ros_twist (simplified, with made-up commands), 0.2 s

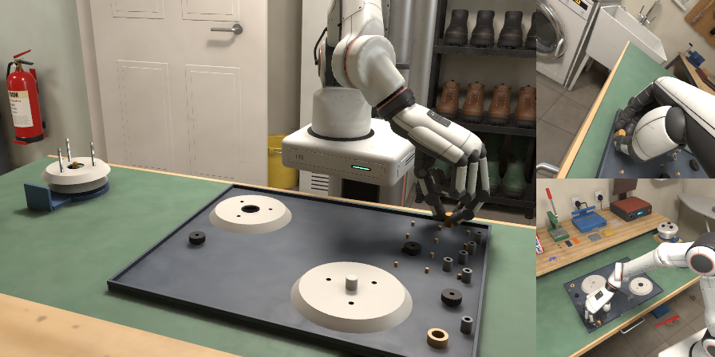R 448 362 863, -1 10 -99, -6 99 10, 8, tips 22 51 177, 34 80 178, 9 80 179, -14 57 94, -30 56 85. Base. Camera 1359 528 1263, -81 -46 -36, -50 87 0

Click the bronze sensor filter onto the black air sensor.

twist: {linear: {x: 0.000, y: 0.000, z: 0.000}, angular: {x: 0.00, y: 0.00, z: 0.00}}
gripper: {position: 0.000}
thumb: {thumb_x: 0.006, thumb_y: 0.038, thumb_z: -0.011}
index: {index_x: -0.006, index_y: -0.001, index_z: -0.006}
middle: {middle_x: -0.002, middle_y: -0.011, middle_z: -0.008}
ring: {ring_x: 0.000, ring_y: 0.002, ring_z: -0.011}
little: {little_x: 0.000, little_y: 0.000, little_z: -0.010}
cmd_vel: {linear: {x: 0.000, y: 0.000}, angular: {z: 0.00}}
